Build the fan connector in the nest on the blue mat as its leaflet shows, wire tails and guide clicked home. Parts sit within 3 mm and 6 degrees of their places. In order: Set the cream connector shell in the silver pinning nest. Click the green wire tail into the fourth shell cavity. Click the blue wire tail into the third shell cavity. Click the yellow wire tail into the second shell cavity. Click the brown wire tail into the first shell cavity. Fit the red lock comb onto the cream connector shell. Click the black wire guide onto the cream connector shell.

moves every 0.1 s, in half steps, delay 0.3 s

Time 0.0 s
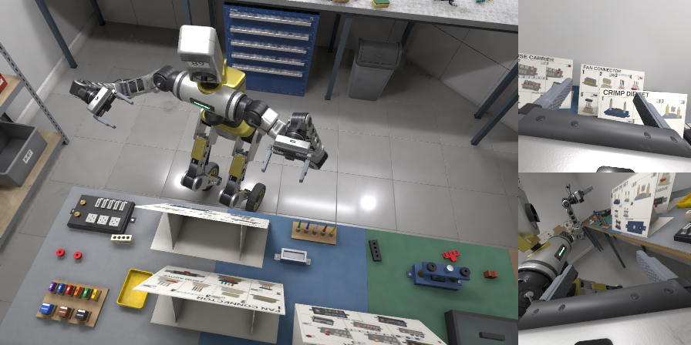C556 R376760488587517453450528418110e350799564 L528721393468508406406505533110e570784456

hold
R500496500 L500496500
R500488500e500488500 L500488500e500488500
R500476500e500476500 L500476500e500476500
R500464500e500464500 L500466500e500466500
R500456500e498458500 L500456500e502456500
R500450500e496452498 L500450500e502448500
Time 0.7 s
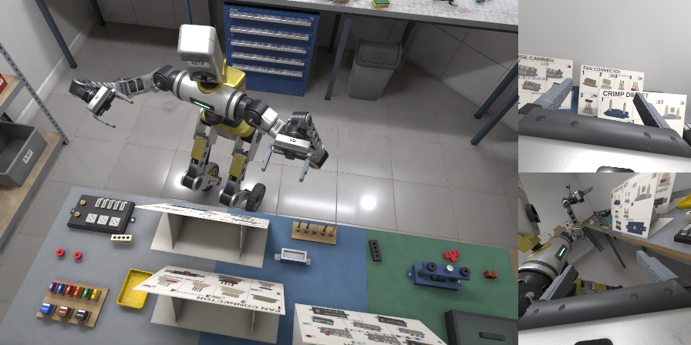C556 R376758488587517453450528418110e349798564 L528719393468508406406505533110e570782456

R500450500e498454498 L500450500e502450500
R500456500e500456500 L500456500e500456500
R500460500e500458500 L500458500e500460500
R500460500e500460500 L500458500e500458500
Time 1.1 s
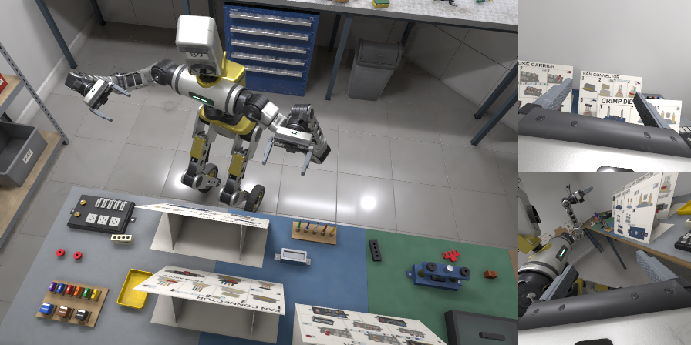C556 R376747488587517453450528418110e349786563 L528708393468508406406505533110e571770456

R500460500e500460500 L500460500e500460500
R500460500e500460500 L500460500e500460500
R500460500e500460500 L500462500e498462500
R500460500e500460500 L500460500e500460500
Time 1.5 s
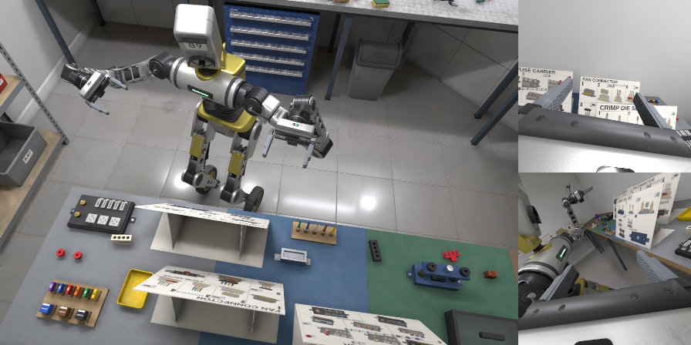C556 R376739488587517453450528418110e349780563 L528700393468508406406505533110e571764456

R500462500e502462500 L500462500e498464500
R500460500e502460500 L500458500e500460500
R500458500e500458500 L500458500e500458500
R500458500e500458500 L500458500e500458500
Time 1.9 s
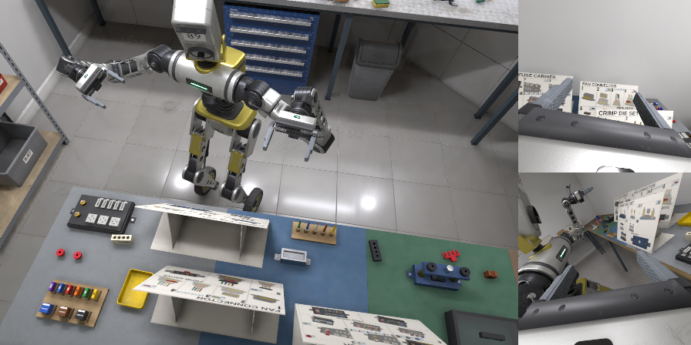C556 R376730488587517453450528418110e349771563 L528691393468508406406505533110e571755456

R500456500e500456500 L500458500e500458500
R500458500e500456500 L500458500e500458500
R500464500e502462502 L500464500e498464500
R500474500e506470501 L500474500e496476502
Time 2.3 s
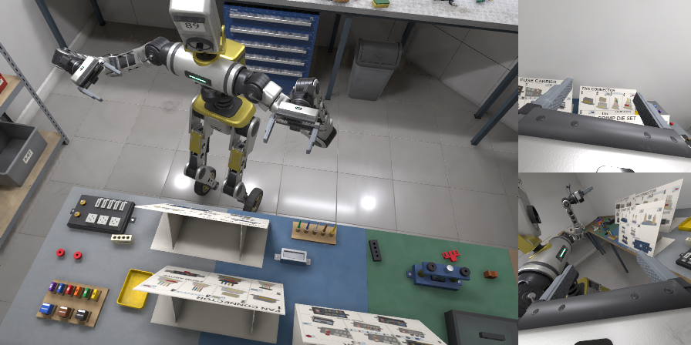C556 R376721488587517453450528418110e349762563 L528682393468508406406505533110e571746456

R500486500e504484502 L500486500
hold
L500500500
hold
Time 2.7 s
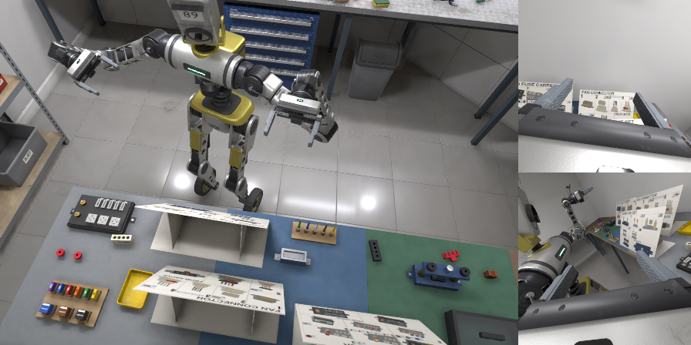C556 R376715488587517453450528418110e349754564 L528676393468508406406505533110e570739456

hold
E503501
E521504
E552509
R500500500 E586515
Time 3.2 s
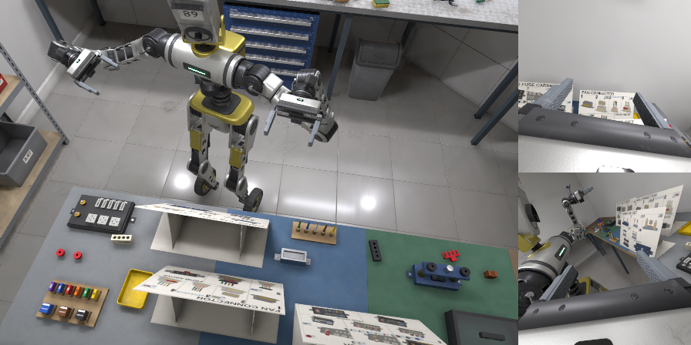C556 R376715488587517453450528418110e349754564 L528676393468508406406505533110e570738456

E611520
E620522
E610520
E582515
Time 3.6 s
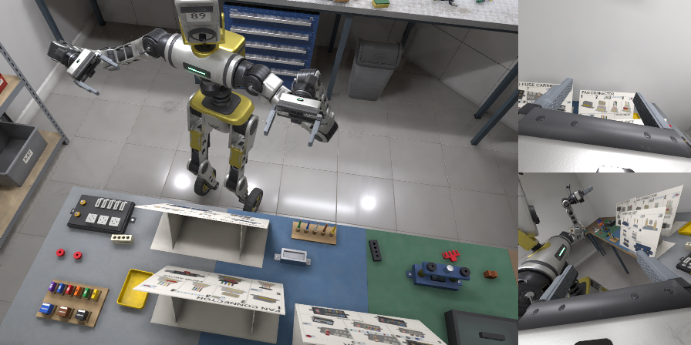C556 R376715488587517453450528418110e349754564 L528676393468508406406505533110e570738456

hold
hold
hold
hold
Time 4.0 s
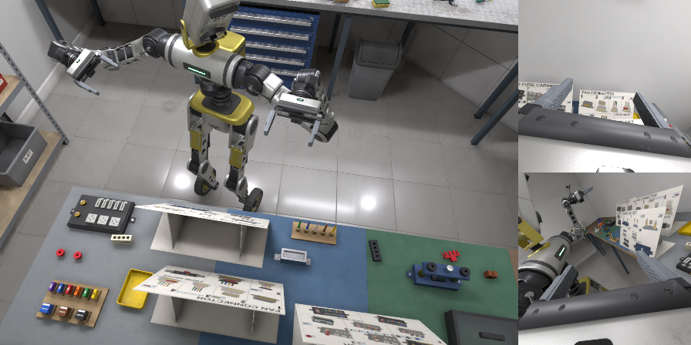C556 R376715488587517453450528418110e349754564 L528676393468507406406505533110e570738456

hold
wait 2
B503500504
B513500516
B528501533
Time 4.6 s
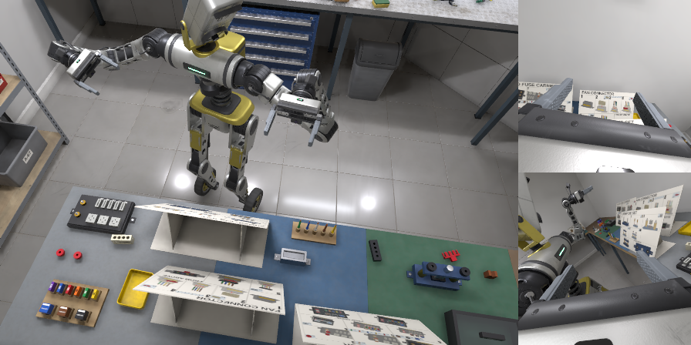C556 R376715488587517453450528418110e349754564 L528675393468508406406505533110e570738456

R499502492 L499502494 B543502549
L501504493 B552503561
L503502497 B556503565
B553503563
